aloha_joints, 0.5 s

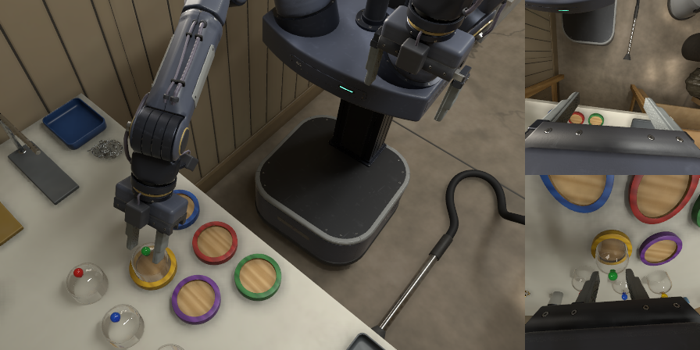R joints -18 79 1 30 -29 52 17, 758 13 882, 45 7 -89, -17 98 0, 44. L joints -8 2 2 101 -20 82 14, 374 243 1098, 0 0 -100, 0 100 0, 110. Torso joints 499. Camera 898 378 1594, -45 -35 -82, -62 78 0
[-0.132, 0.034, 0.043, 1.755, -0.350, 1.425, 0.239, 1.00, -0.313, 1.378, 0.017, 0.525, -0.498, 0.909, 0.299, 0.40, 0.499]

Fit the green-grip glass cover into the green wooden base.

[-0.132, 0.034, 0.043, 1.755, -0.350, 1.425, 0.239, 1.00, -0.313, 1.374, 0.017, 0.534, -0.499, 0.898, 0.302, 0.08, 0.499]
